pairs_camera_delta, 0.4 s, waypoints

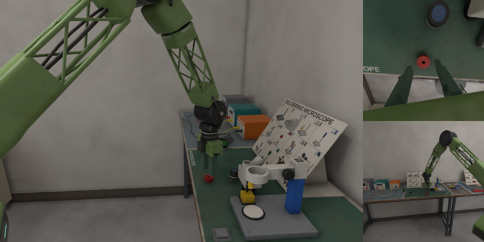R 106 196 913, 2 96 29, 38 26 -89, 51. Base. Camera 498, -2 -96 -29

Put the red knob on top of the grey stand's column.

position x=+1 y=+36 z=+11 rotation rx=-0.3 ry=-14.3 rz=-4.2 | base forward=+0 left=+0 turn_left=+0.0
